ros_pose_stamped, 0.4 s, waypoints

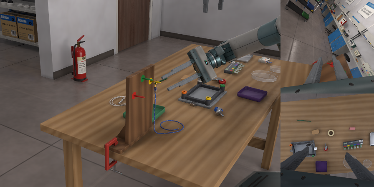R 601 30 408, 0 0 -100, 0 -100 0, 128. L 237 797 287, 39 83 -39, 62 7 78, 34. Base. Camera -542 1711 764, 65 -65 -40, -70 -72 3
right_pose: {position: {x: 0.6013, y: 0.0300, z: 0.4083}, orientation: {x: 1.000, y: 0.000, z: -0.001, w: 0.000}}
right_gripper: {position: 0.1280}
left_pose: {position: {x: 0.2372, y: 0.7967, z: 0.2867}, orientation: {x: -0.397, y: -0.732, z: -0.553, w: 0.031}}
left_gripper: {position: 0.0340}
base: {forward: 0.0000, left: 0.0000, turn_left: 0.000}

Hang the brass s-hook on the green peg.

right_pose: {position: {x: 0.6014, y: 0.0300, z: 0.4083}, orientation: {x: 1.000, y: 0.000, z: -0.001, w: 0.001}}
left_pose: {position: {x: 0.2289, y: 0.7926, z: 0.2542}, orientation: {x: -0.557, y: -0.543, z: -0.623, w: 0.083}}
